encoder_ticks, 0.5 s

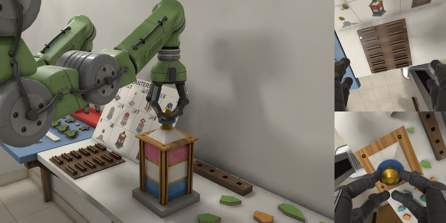R joints -31 5 79 31 113 156 157, 490 45 272, 0 -1 -100, 97 -24 0, 23, tips 19 -19 147, 18 20 147, -18 9 143, -18 -8 144. L joints 36 -36 89 65 72 -162 126, 359 402 224, 0 0 -100, 0 -100 0, 126, tips 18 74 147, 18 -74 147, -18 -74 147, -18 74 147. Torso joints 838. Base. Camera 79 -736 561, 44 84 -30, 89 -46 1
1699,2102,2951,2405,3332,3823,3840,23,19,-19,147,18,20,147,-18,9,143,-18,-8,144,2461,1635,3065,2782,2871,206,3482,126,18,74,147,18,-74,147,-18,-74,147,-18,74,147,838,0,0,2048

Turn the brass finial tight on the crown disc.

1697,2099,2940,2429,3305,3853,3915,27,19,-21,147,18,23,147,-18,12,144,-18,-9,144,2461,1635,3064,2783,2870,206,3481,126,18,74,147,18,-74,147,-18,-74,147,-18,74,147,839,0,0,2048
